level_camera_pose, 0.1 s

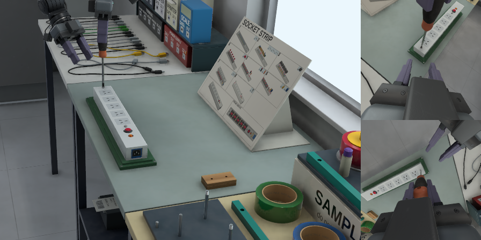R -210 560 1684, -6 100 1, -6 -1 100, 32. L -284 654 1746, 54 71 -46, -65 0 -76, 46. Base. Camera 786, 2 44 90, 100 -5 0
R447640671494600501494499600032 L429663686554571454435500424046 B500500500

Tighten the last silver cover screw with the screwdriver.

R448641671494600503542500591000
